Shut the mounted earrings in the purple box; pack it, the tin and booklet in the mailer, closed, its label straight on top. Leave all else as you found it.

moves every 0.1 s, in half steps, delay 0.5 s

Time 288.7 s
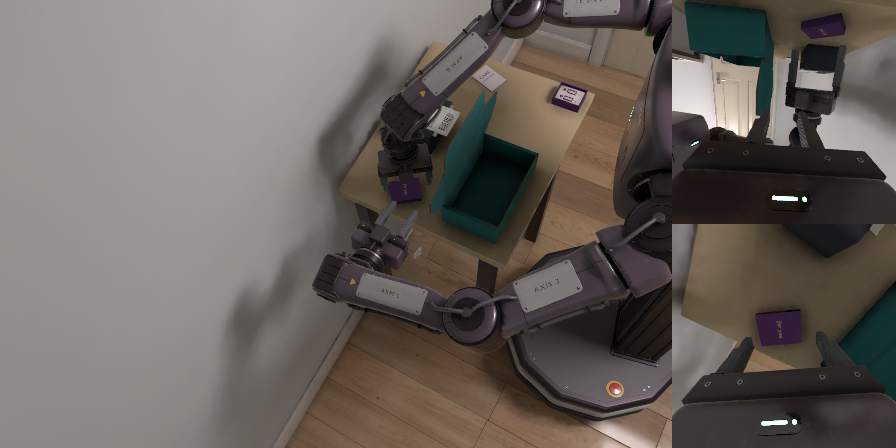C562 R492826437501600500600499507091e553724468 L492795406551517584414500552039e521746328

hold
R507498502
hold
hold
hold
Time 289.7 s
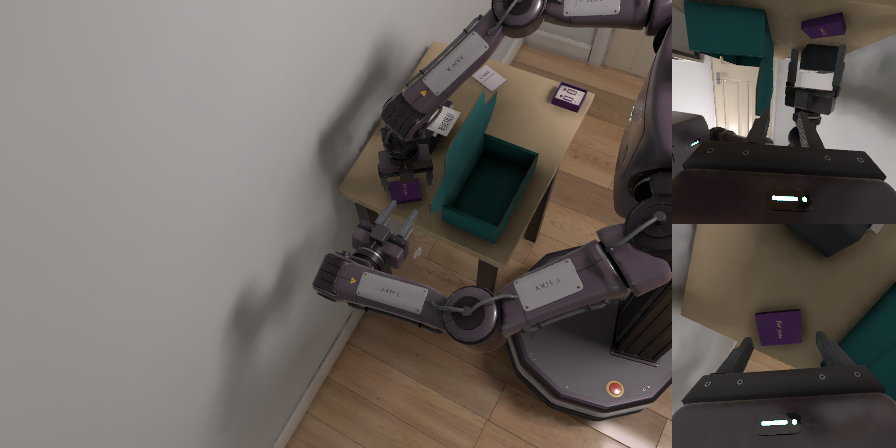C562 R493826437500600500600500507091e553725468 L492795406551517584414500552039e521746328

R505522503
R505512503
hold
hold
R504498501500500500475
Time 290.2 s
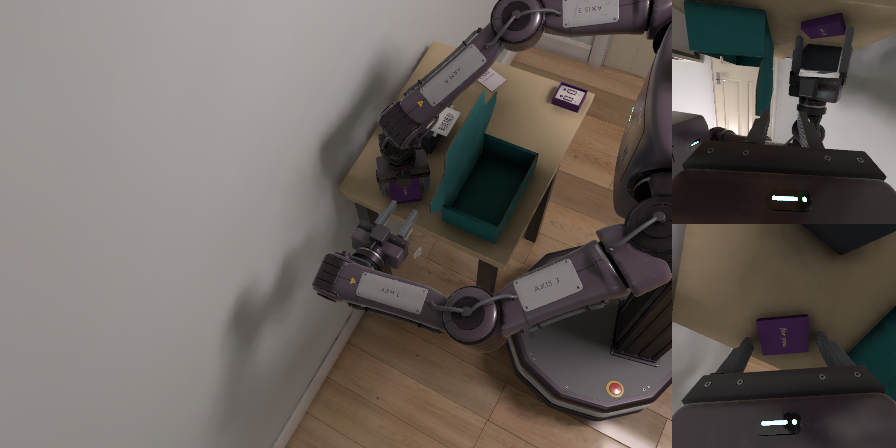C562 R491834438501600500600499507091e553731464 L492795406551517584414500552039e521746328

hold
hold
hold
hold
hold
hold
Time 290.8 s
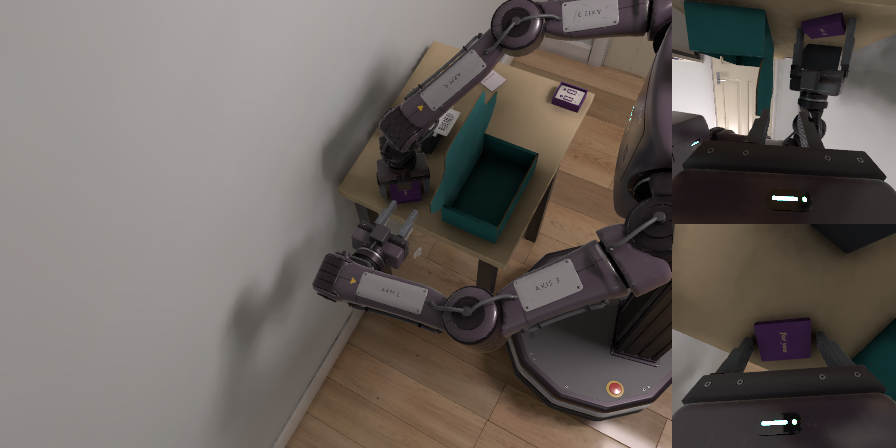C562 R491836438500600500600500507091e553732463 L492795406551517584414500552039e521746328

hold
hold
hold
R505498503
hold
hold
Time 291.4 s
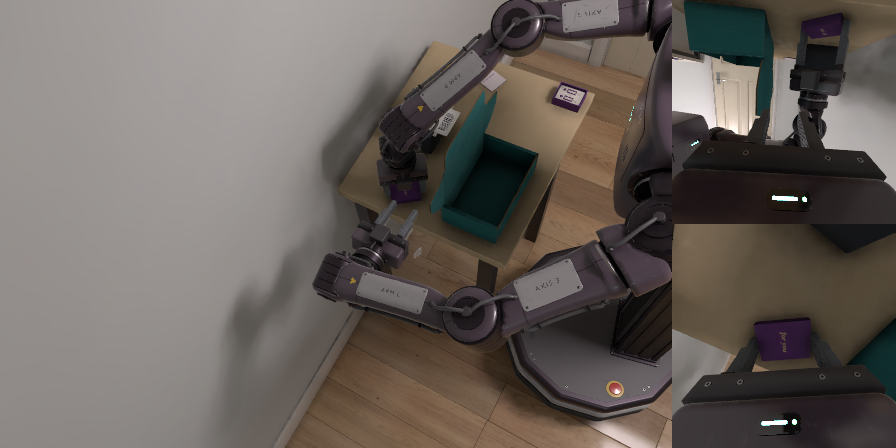C562 R491836438500600500600500507072e553732463 L492795406551517584414500552039e521746328

hold
R508476504
R511454507
R522434523500502500500
R535422539500506500500
R544420553498508501500
R552426559497508499500
R553428563499508498500
R553430563501508497500e544452568
R553430563499508498500e547440557
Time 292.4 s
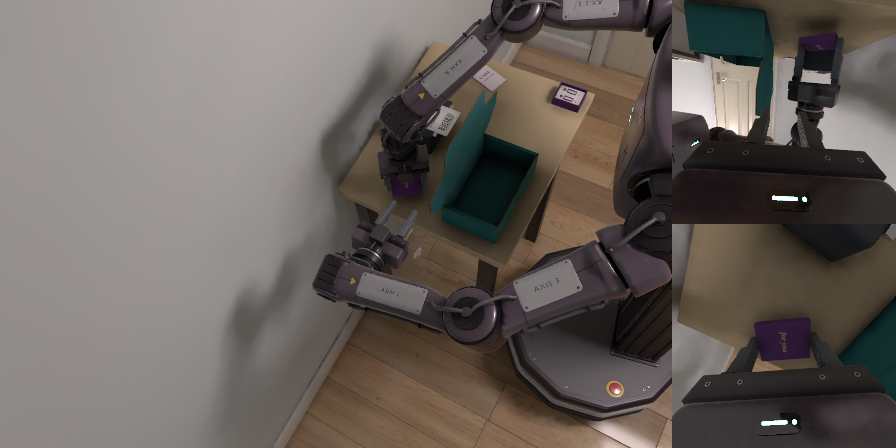C562 R493827440500600500600500507072e554726470 L492795406551517584414500552039e521746328

R553430563500508500500e551440551
R556434564500510500500e556440545
R562440565499510498500e562452546
R570450564499512498500e567472548
R576464564501514497500e576478550
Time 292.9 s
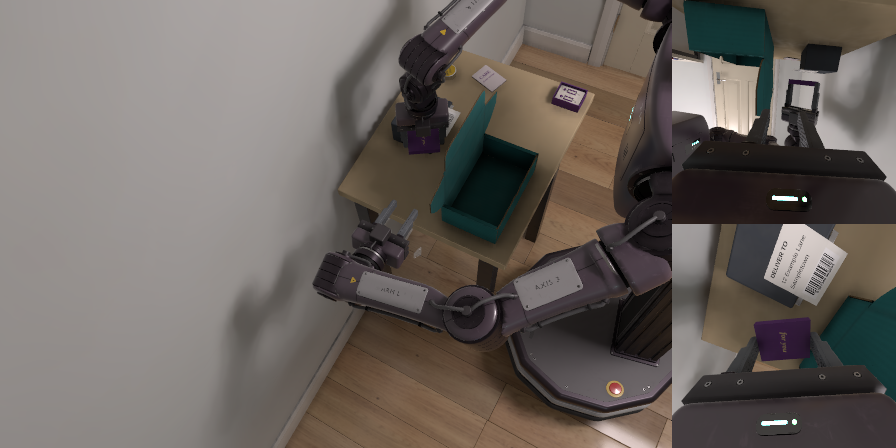C562 R505806456500600500600500499072e564712494 L492795406551517584415500552039e521746328

R584478562499516498500e578480543
R589492556500518500500e584494543
R594508553500518500500
R594518548501518497500
R594528540501518497500
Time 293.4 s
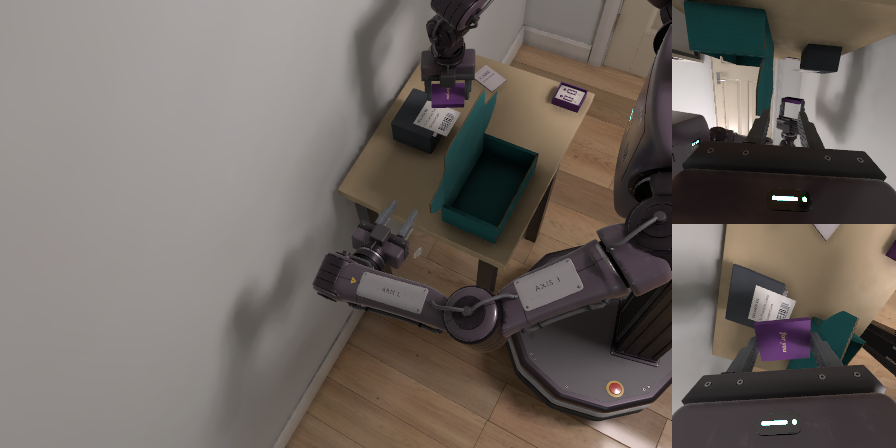C562 R524788475500600499599500488072e588696512 L492795406551517584415500552039e521746328

R594536532500518500500
R593542524500516500500
R593548517500514500500
R590556508500514500500
R586562501501512497500
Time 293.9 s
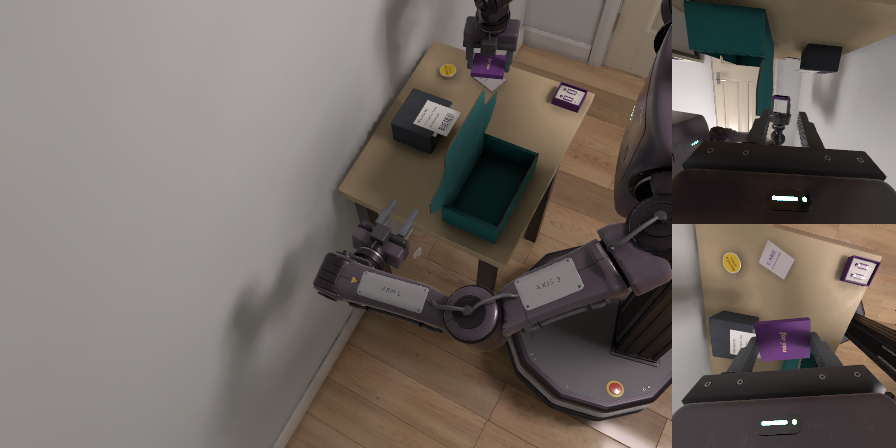C562 R548789490500600500596500471072e614701524 L492795406551517584414500552039e521746328

R585564497501512497500
R582562495500512500500
R580562496500512500500e576528476 Le498498507
R575562498500510500500e558506478
R558560499502508499500e536496487
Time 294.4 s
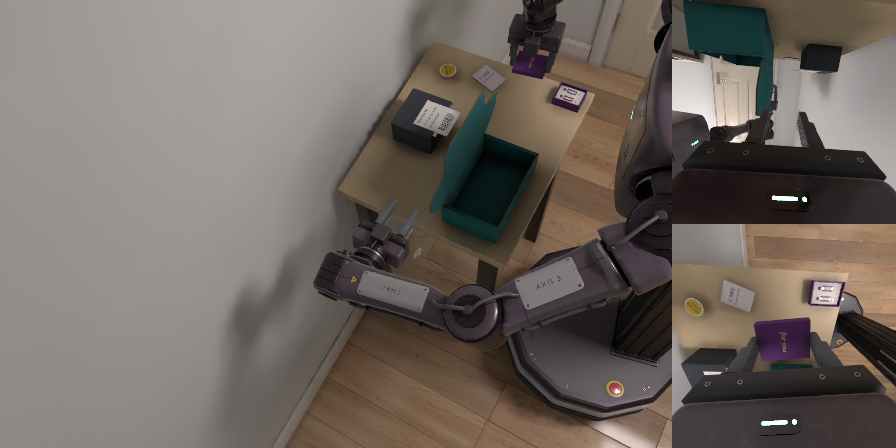C562 R574804495500600499590500457072e639717527 L492795406551517584414500552039e521746328

R529546499e504494499
R508524500
hold
hold
R503498497
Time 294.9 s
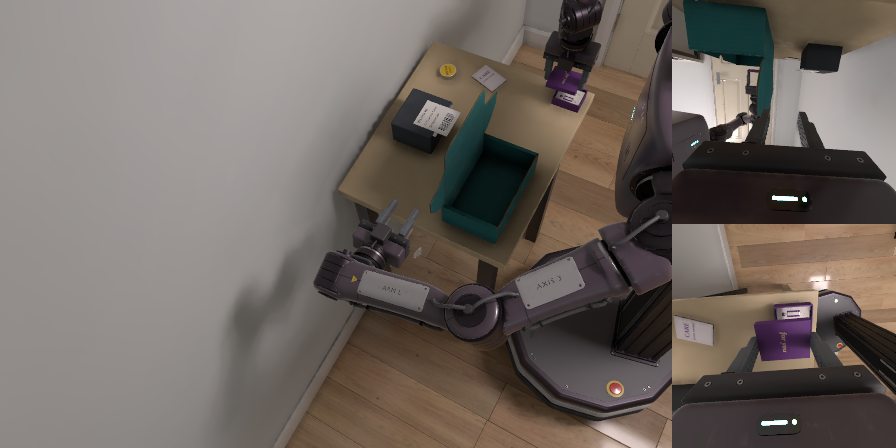C562 R593819494501600499586499449072e656724522 L492795406551517584414500552039e521746328

hold
hold
R499500496
R496500495
hold
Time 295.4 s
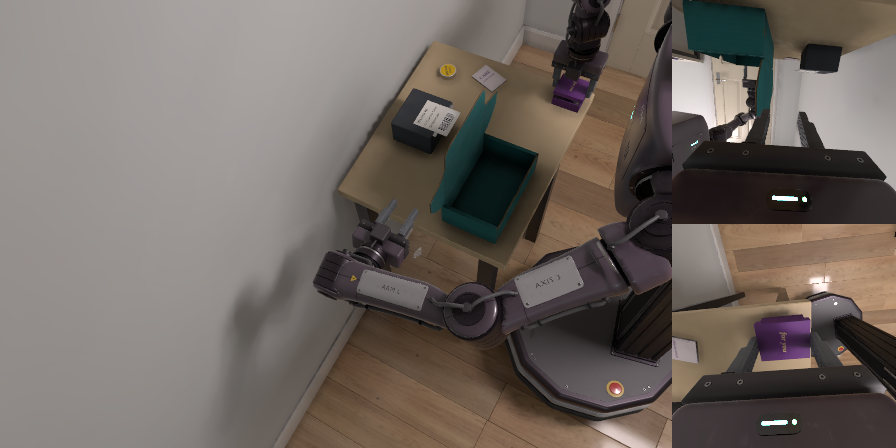C562 R596826495501600500585499448072e657723521 L492795407551517584414500552039e521746328

hold
hold
R501506497
R501514497500498500500
R502516499
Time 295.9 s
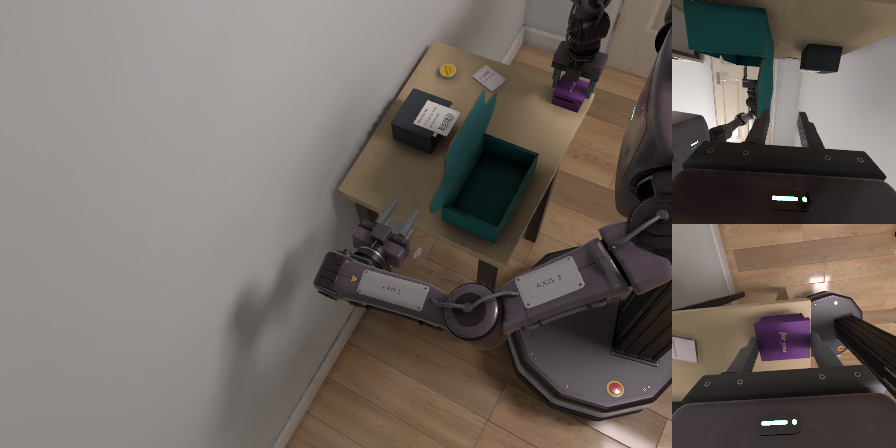C562 R596826494501600500585499448072e656723522 L492795407551517584414500552039e521746328

R500514500
hold
hold
hold
R501506497
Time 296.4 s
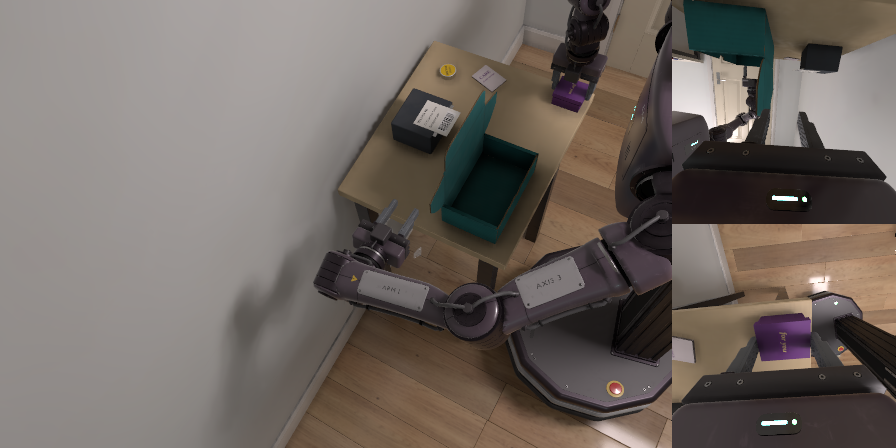C562 R596828494501600500586499448072e654723522 L492795406551517584414500552039e521746328

R501512497
R502512499
R502510499
R502514499
R503514501
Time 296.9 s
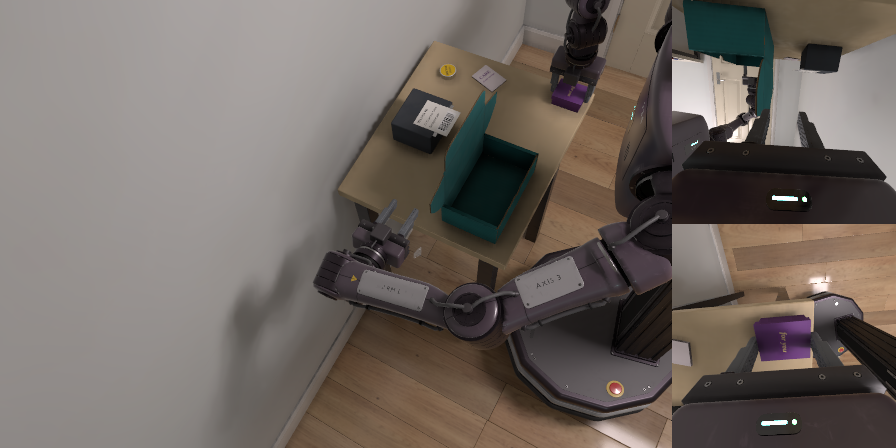C562 R595830494501600500586499448073e653723523 L492795407551517584414500552039e521746328

R503516501
R503514501
R503508501498500501504
R503498501
R503486501
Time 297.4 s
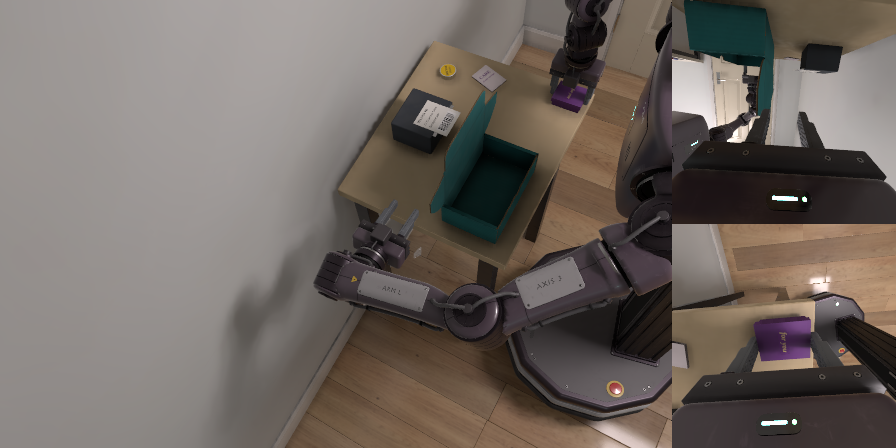C562 R596831494501600500586500448073e651723523 L492795406551517584414500552039e521745328

R502474499
R503470497
R503474497
R502484499502500499500
hold
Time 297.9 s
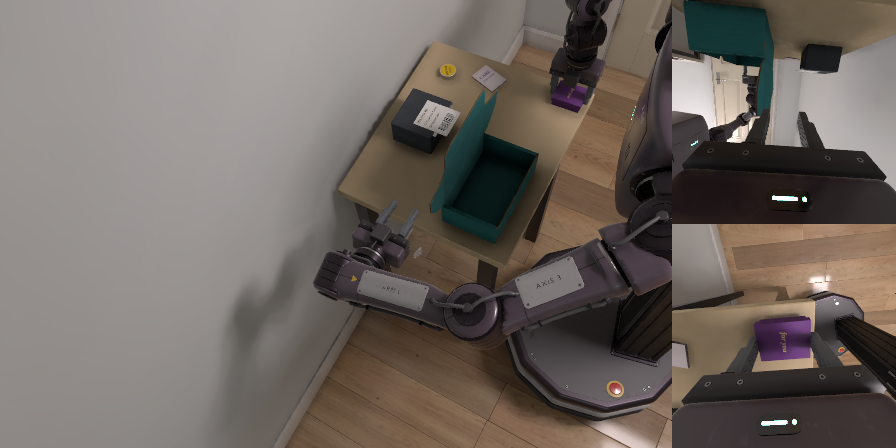C562 R595831494500600499586499448073e652723523 L492795407551517584414500552039e521746328

hold
hold
hold
R486492488
R463486476
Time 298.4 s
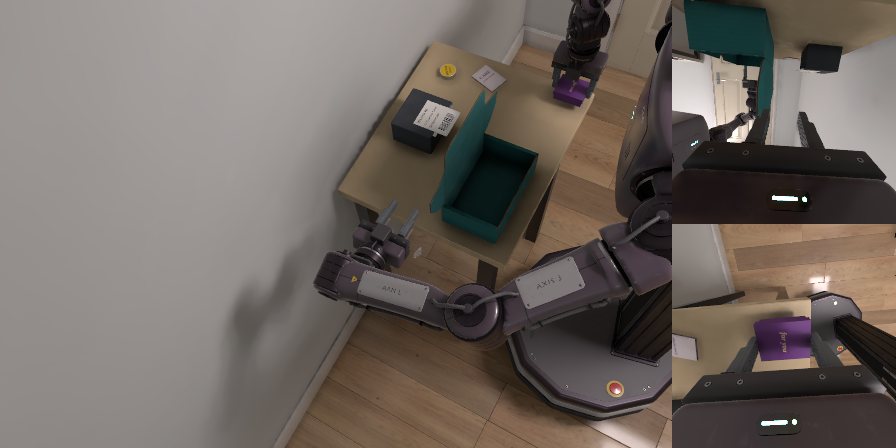C562 R596825494500600500586499448073e656723522 L492795406551517584414500552039e521746328

R438482463
R422476451e380504525
R421468441
R429462434
R438456429
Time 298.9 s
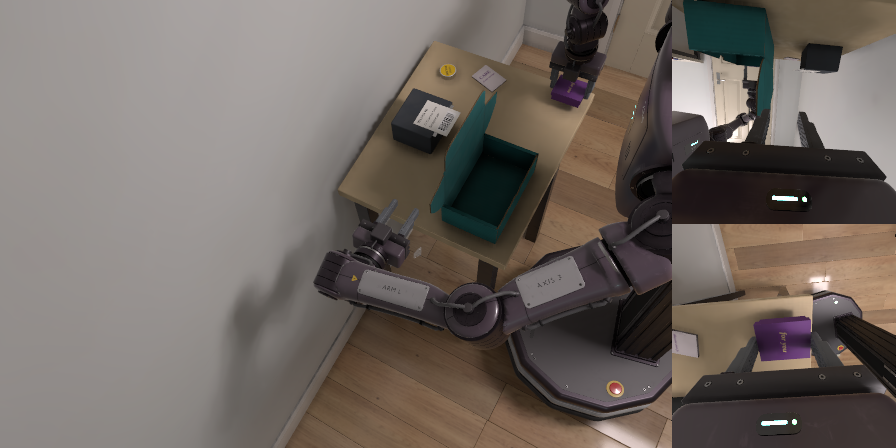C562 R593824492500600500586500448073e654723523 L492795407551517584414500552039e521746328

R445454423e380476483 Le495498506
R447460416498502501500e373456468
R446470414e375452455
R447482412e379460441
R449490409e389470434
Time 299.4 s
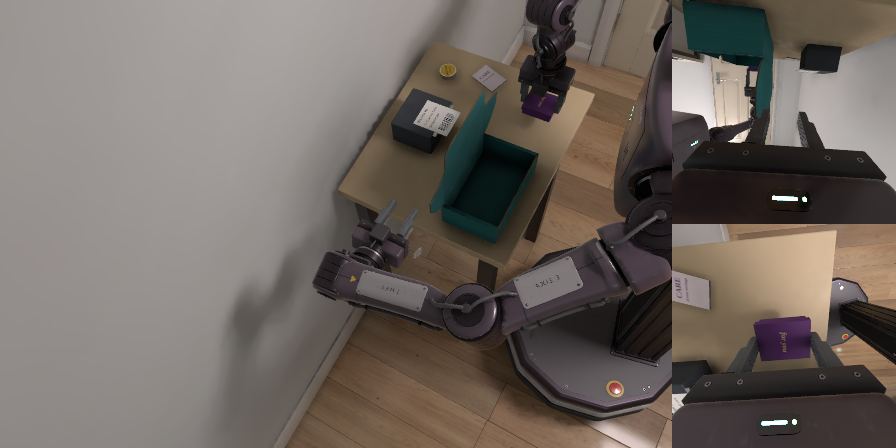C562 R573816478501600500586499449073e624723528 L492795407551517584414500552039e521746328

R451494410e403486430
R453496416e417500427
R462496432
R475498453
R489498478
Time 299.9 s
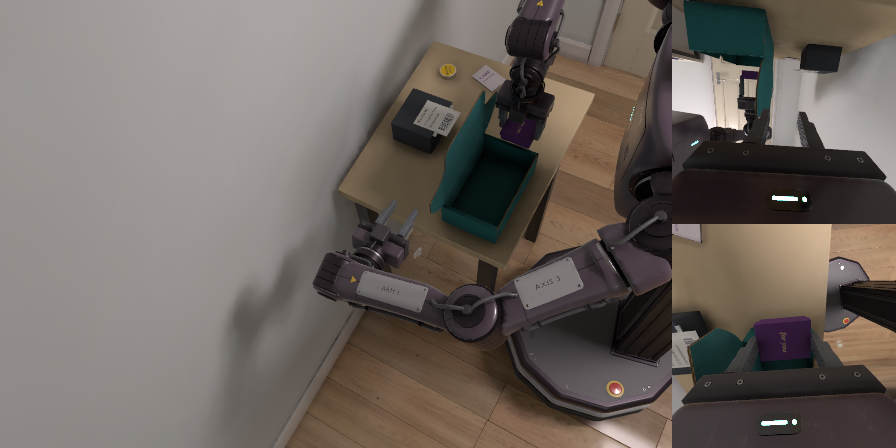C562 R557808454501600500585499448073e590713518 L492795406551517584414500552039e521746328

R500498494
hold
hold
hold
hold
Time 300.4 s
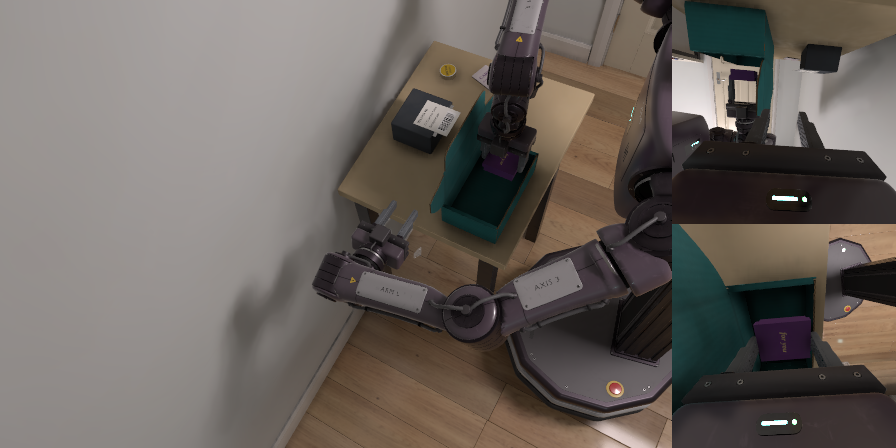C562 R546808436501600499585499448073e570712501 L492795406551517584414500552039e521745328

R501500504
R502500506
hold
hold
hold
R501518502
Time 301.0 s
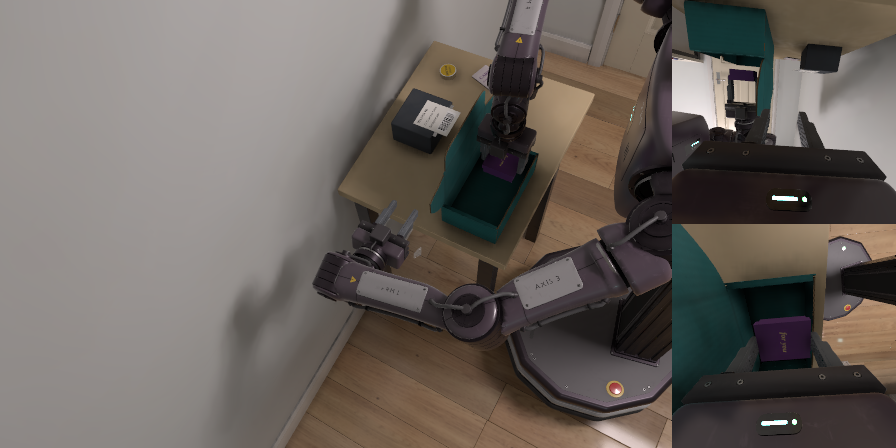C562 R546808435500600499585499448073e569712501 L492795406551517584414500552039e521745328

R497538505
R497558505
R495570506
R497570505e491534490
R499562503
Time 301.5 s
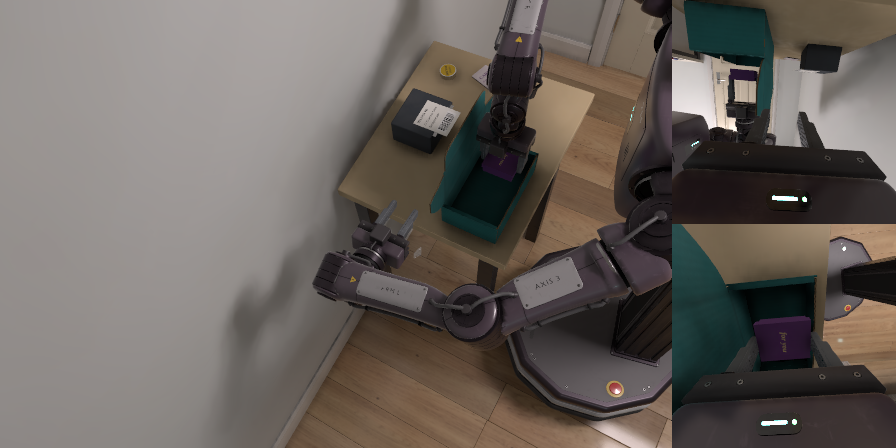C562 R546808436500600499585499448073e569712501 L492795406551517584414500552039e521745328

R501542502
R503524501498500501510
R503510501500500500507
hold
hold
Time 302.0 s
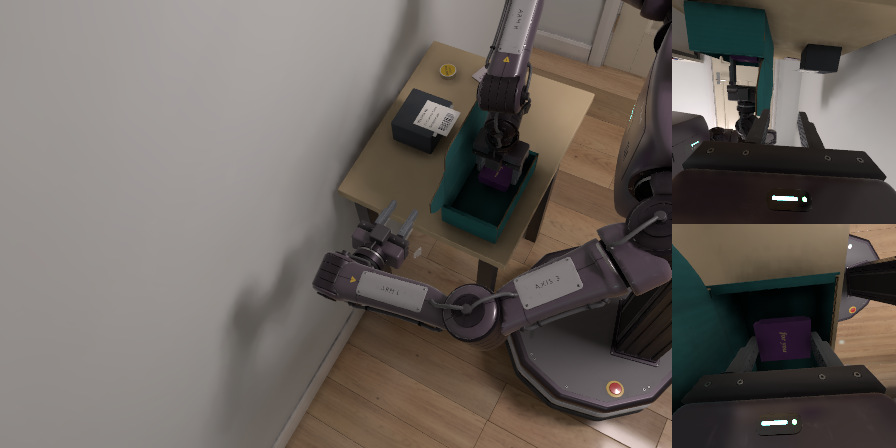C562 R545826437501600499585499448073e567722498 L492795406551517584414500552039e521746328

hold
hold
hold
hold
R504476501
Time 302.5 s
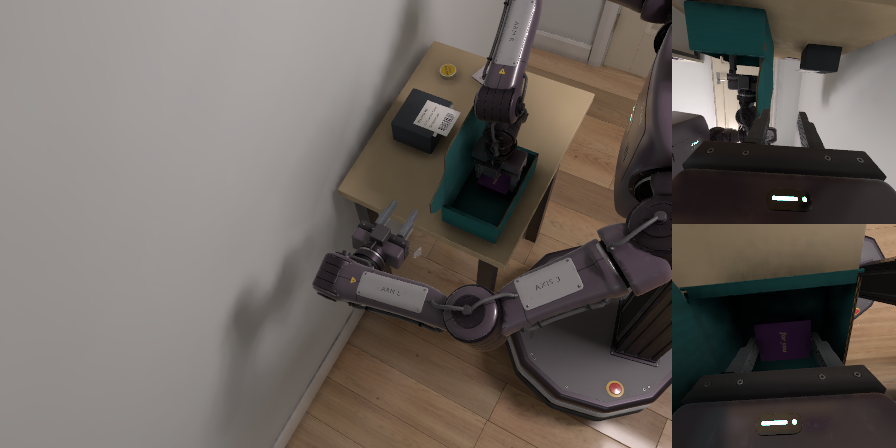C562 R545831437501600499585499448081e567725498 L492795406551517584414500552039e521746328

R504450501499500503481
R506424500
R516410504500500500500
R540426527e533454534
R563458554e556468554
R573484574e578488568
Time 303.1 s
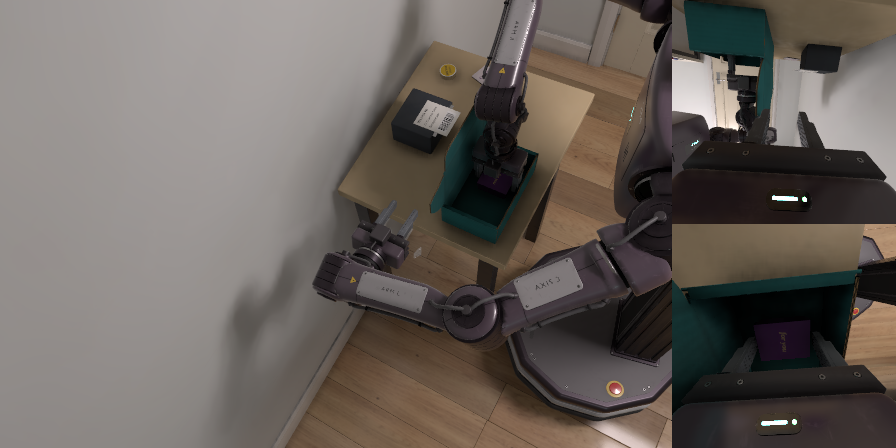C562 R545827437500600499585499448073e568722499 L492795406551517584414500552039e521746328

R572502583e587500565
R559516590
R542526596
R524532599502500499500
R508534600
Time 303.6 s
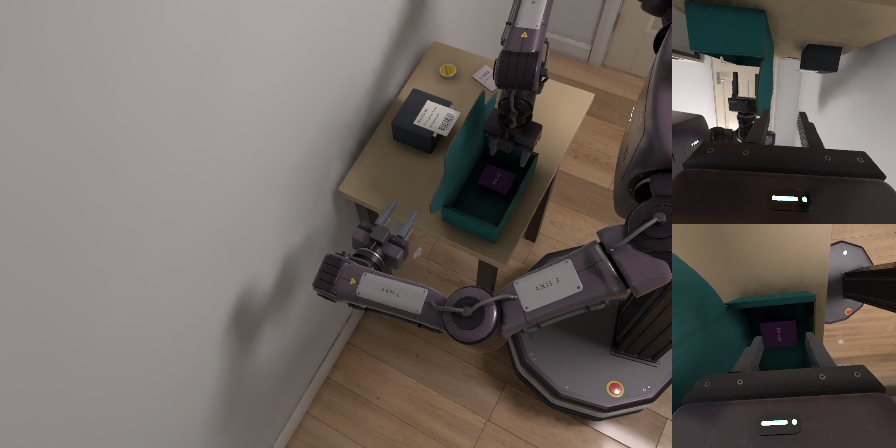C562 R553810443500600499585500448061e576713508 L492795406551517584414500552039e521746328

R487530600
R467524596
R448518587
R433512581
R426508577
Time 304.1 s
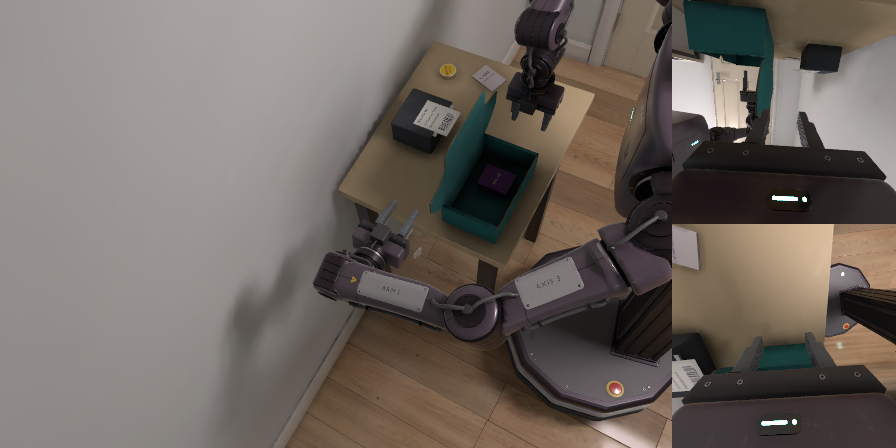C562 R566815468500600499585500448061e604715524 L492795406551517584414500552039e521746328

R425508576
R427508575
R427508575
R427508575
R430508572
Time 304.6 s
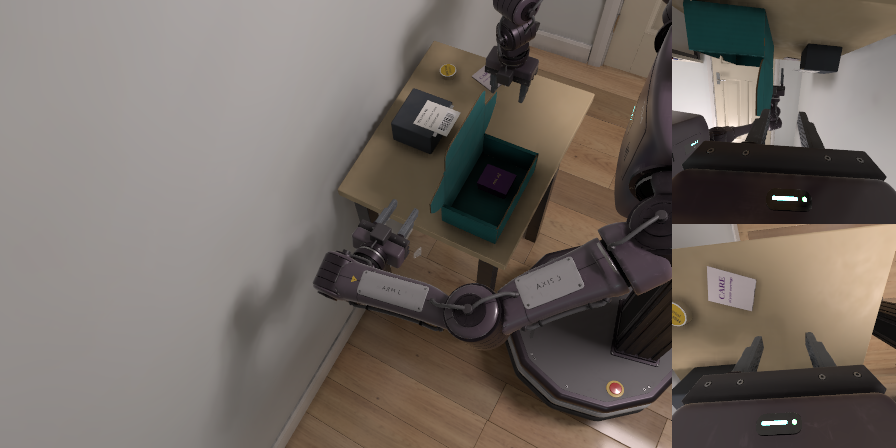C562 R553822496500600499585499448061e610718526 L492795406551517584414500552039e521746328

R444504557
R462502539503500501500
R481500520
hold
hold
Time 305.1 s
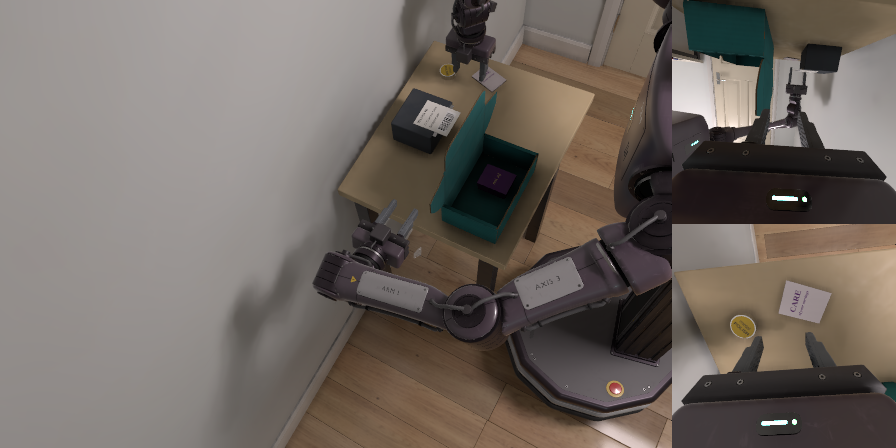C562 R532825518500600499585499448061e596720521 L492795406551517584414500552039e521746328

hold
hold
hold
R503498497
hold
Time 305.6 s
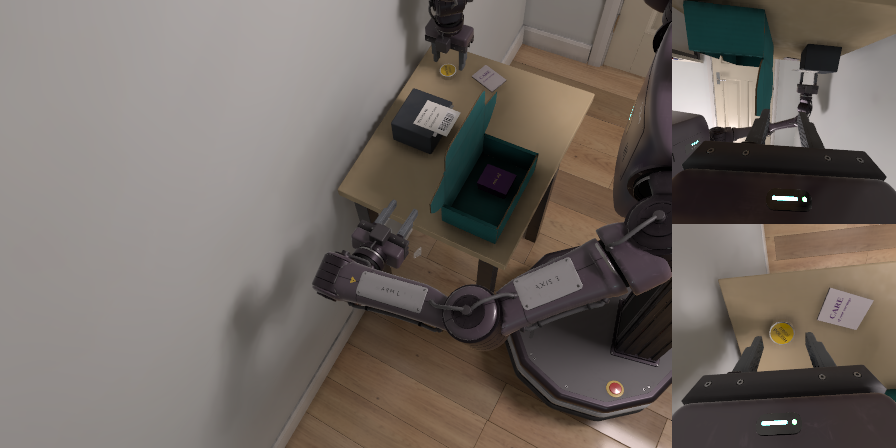C562 R524826525500600500585500448061e591721519 L492795406551517584414500552039e521746328

hold
hold
R499512498
R495526497
R495530497
R497530499
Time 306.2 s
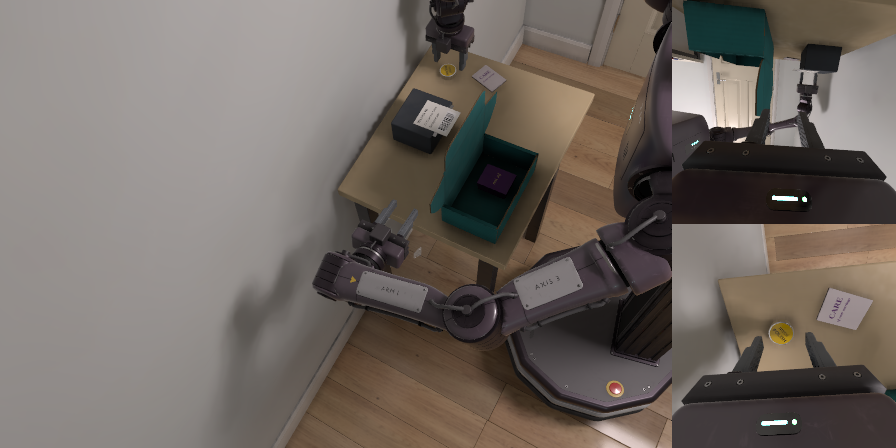C562 R525826525500600500585500448061e591721519 L492795406551517584414500552039e521746328

R502526499e479510488
R504522499e482510489
R502510499
R504504499
hold
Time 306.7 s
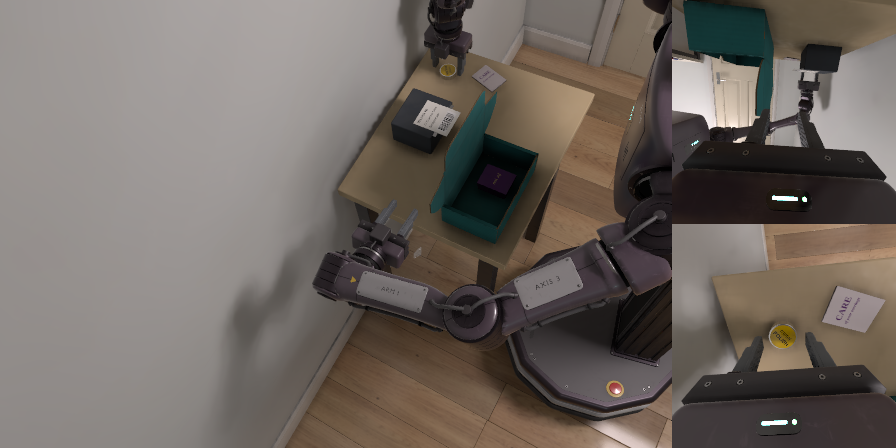C562 R523832525500600500585500448061e588724517 L492795406551517584414500552039e521746328

R504498499500500500479
hold
R501498497
hold
hold
hold
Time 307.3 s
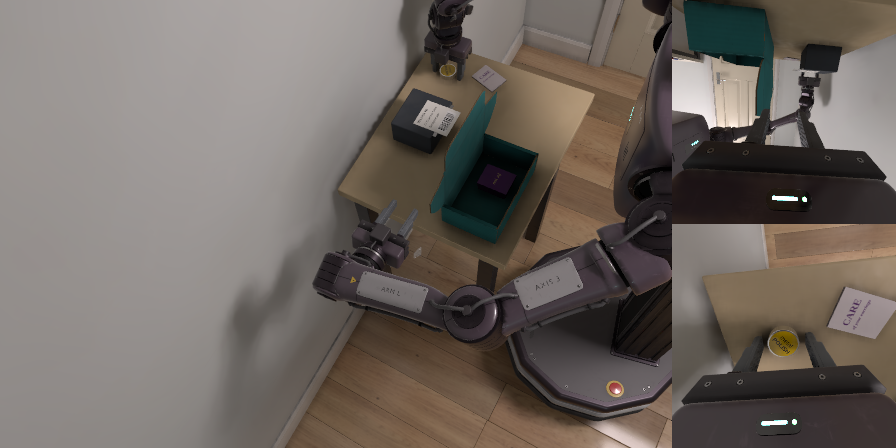C562 R524836525500600500585500448061e587726516 L492795406551517584414500552039e521746328

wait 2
R505478496
R512456490
R529444466
R551444440
R564450428
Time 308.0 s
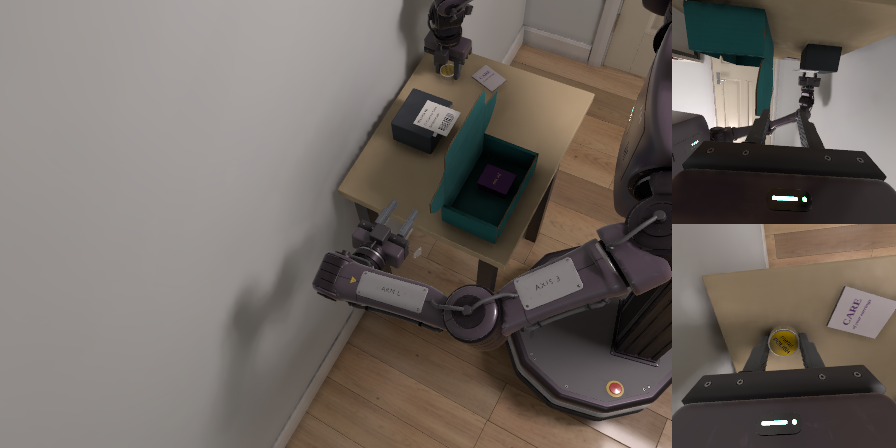C562 R523836525500600500585500448042e587726516 L492795406551517584414500552039e521746328

R566456423
R568460420e540482513
R567460419
R567460419
R567462419
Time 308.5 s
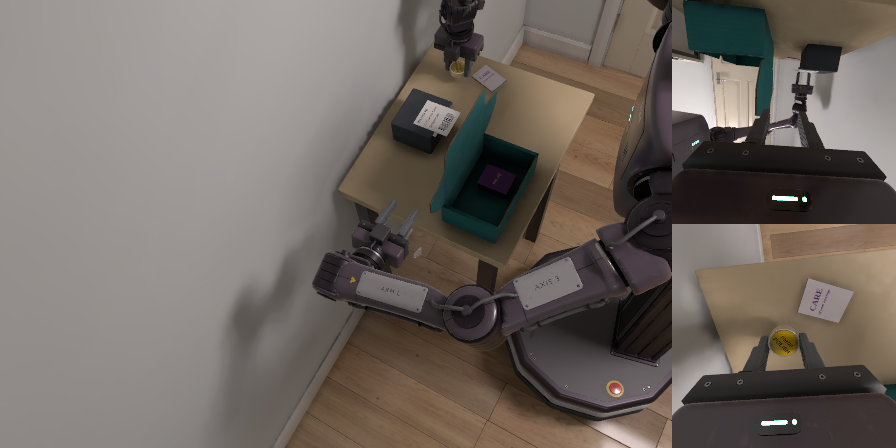C562 R533823514499600500585500448042e599718523 L492795406551517584415500552039e521746328

R561466412
R553472406
R538478398e454488487
R524486394e428486478
R504494392e405492464
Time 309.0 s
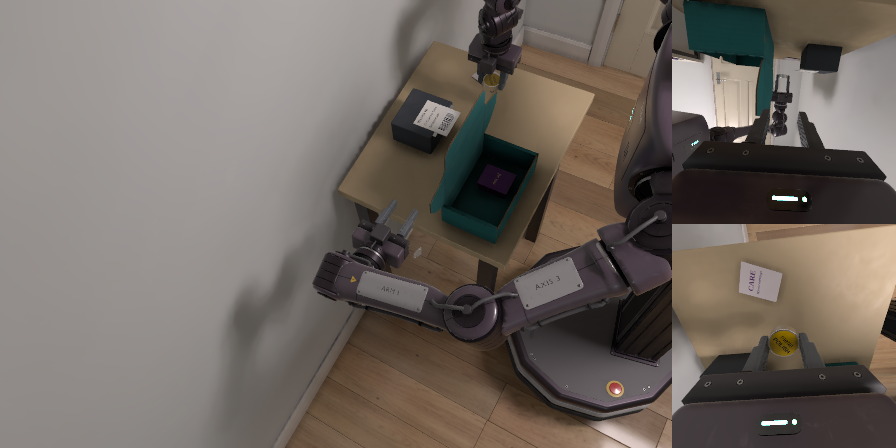C562 R551812491499600500585501448042e611715526 L492795406551517584415500552039e521746328

R485502392e390496450
R469508394e385484433
R459510400e392486420
R455510403e406502418
R455510401e420514418 Le497498503
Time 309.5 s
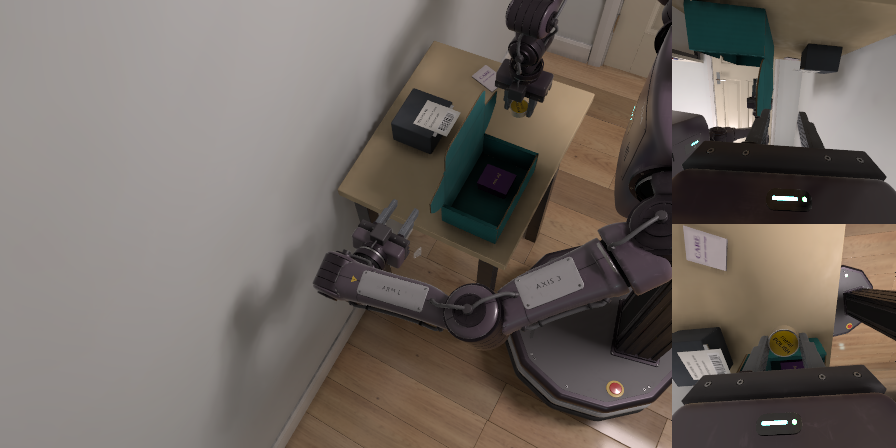C562 R559807467500600500585500448042e602713523 L492795406551517584415500552039e521746328

R455512403e430516415
R457510409e442516415
R467508427e458512433
R478506450
R488500476
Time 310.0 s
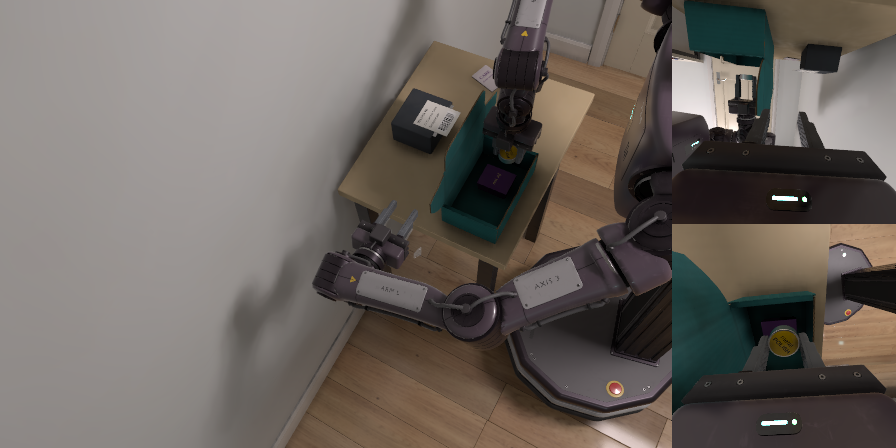C562 R547810435500600500585500448042e568712500 L492795406551517584415500552039e521746328

R499500496498500501500
hold
hold
hold
hold
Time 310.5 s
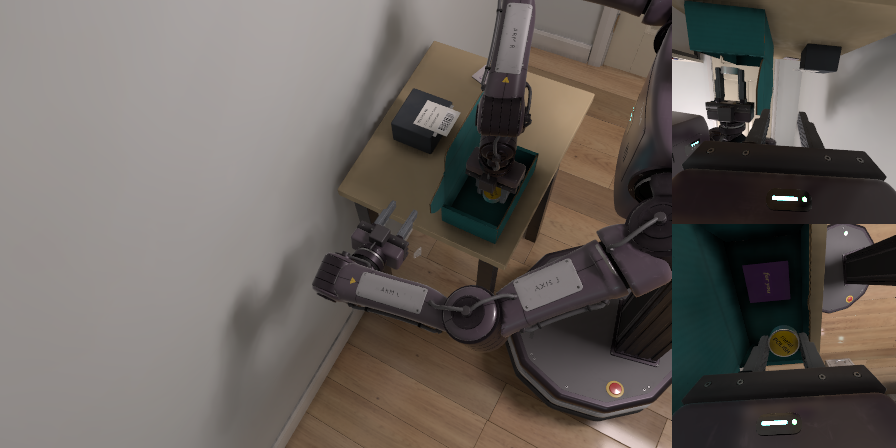C562 R539812418500600500585500448042e558715484 L492795406551517584414500552039e521745328

hold
R503498503
hold
hold
hold
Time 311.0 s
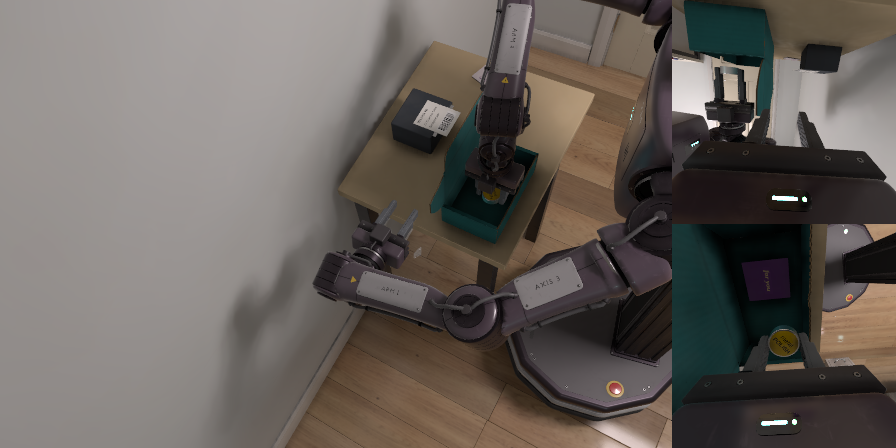C562 R539812418500600499585499448042e558715483 L492795406551517584414500552039e521745328

R501518502
R501538504
R499558504
R498570507
R499570504
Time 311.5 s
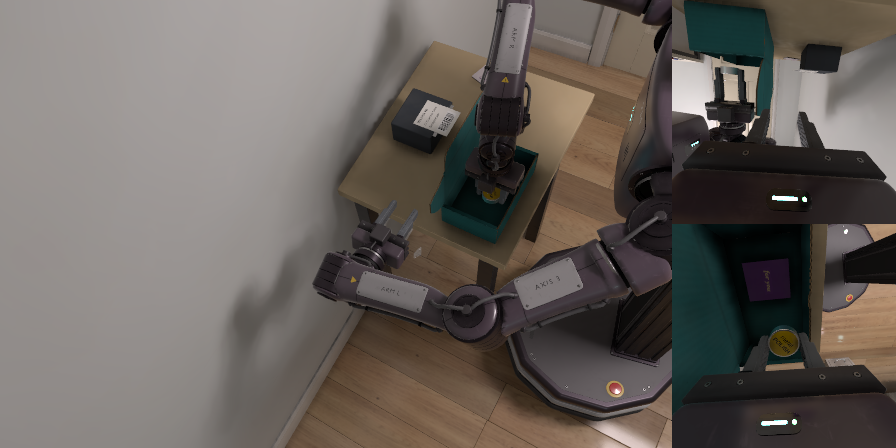C562 R539812418500600499585499448042e558715484 L492795406551517584414500552039e521745328

R499560503e496530487
R501542502
R503524501500500500506
hold
hold
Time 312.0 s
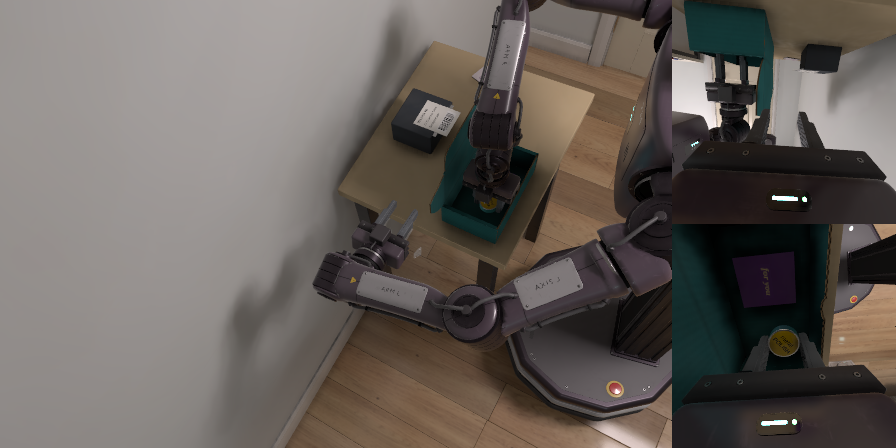C562 R538826419500600499585499448042e557722482 L492795406551517584414500552039e521745328

R503498501
hold
hold
hold
hold
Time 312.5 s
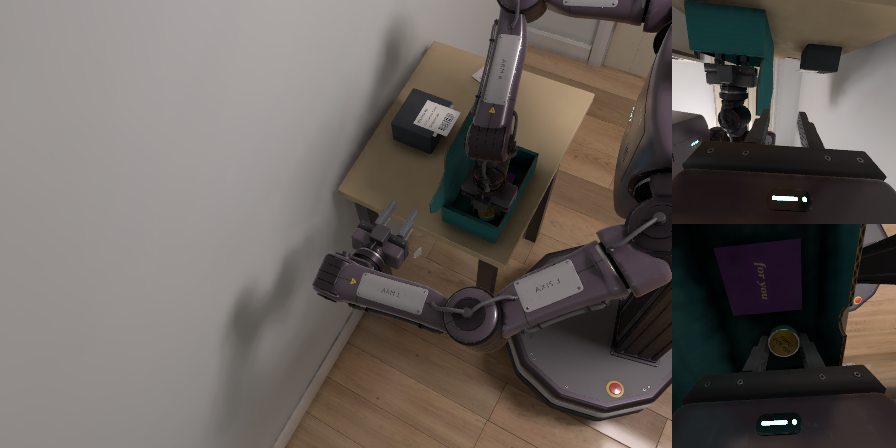C562 R538835419501600499585499448046e557728480 L492795406551517584414500552039e521746327

R504476501
R504450501
R504422501
R509404503500500500540
R522412523500502500540e518446536
R538434547500504500540e530456558
R552464572500506500540e546476574 Le496496508
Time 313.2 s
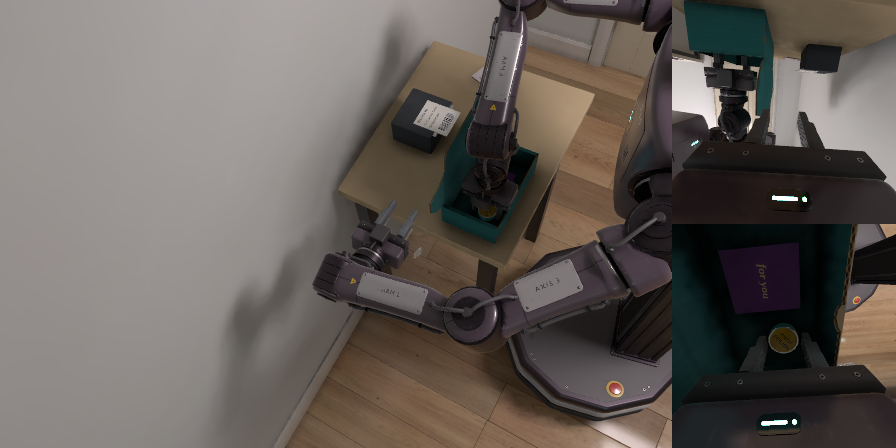C562 R538830419500600499585499448048e557725481 L492795406551517584414500552039e521746328

R559492589500506500540e556490581
R563502594500506500533e567494582
R563502594500508500500
R559504595500508500500
R553502597502510499500
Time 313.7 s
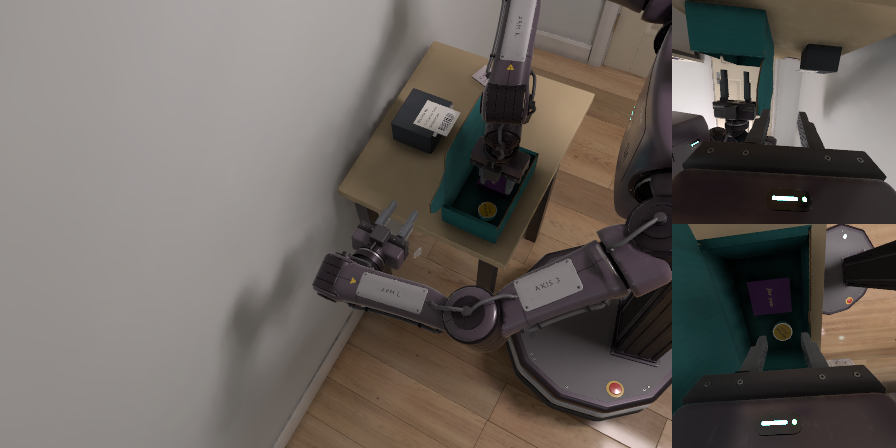C562 R545810428500600499584500446059e564713494 L492795406551517584415499552039e521745328

R543502600501512497500
R532504603500516500500
R519508607500518500500
R504512608502516499500e589508523
R486520605502512499500e558506511
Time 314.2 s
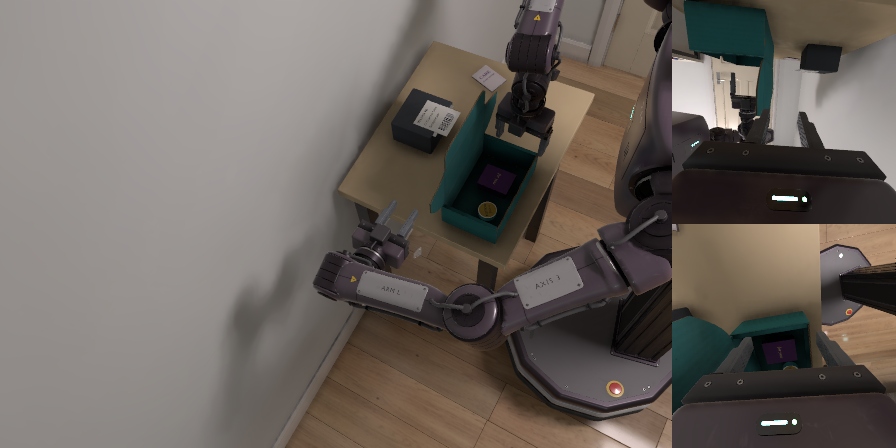C562 R561811455500600499579500439092e588713517 L492795406551517584414500552039e521745328

R470526599502510499500e529506506
R463532597502510499500e507506502
R460534594500508500500e496514501
R459532592501508502500e485518498
R463530589503508501500
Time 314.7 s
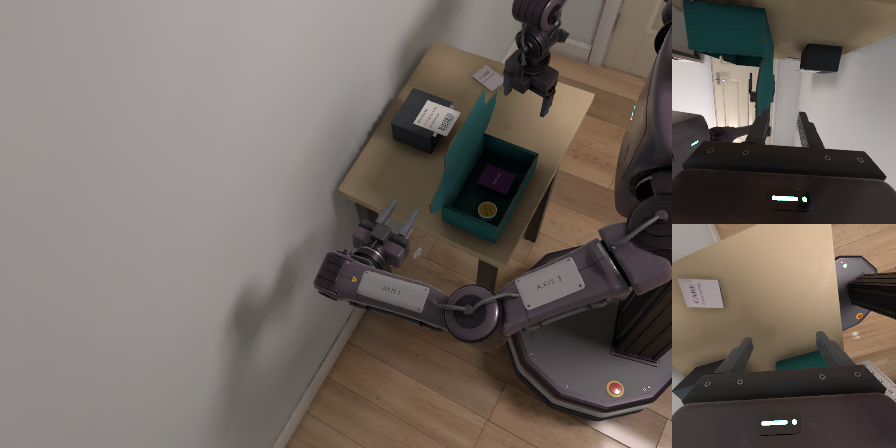C562 R565814481500600499571499429092e613715526 L492795407551517584414500552039e521746328

R470524572
R477516549501504502500
R490506522
R499500504
hold
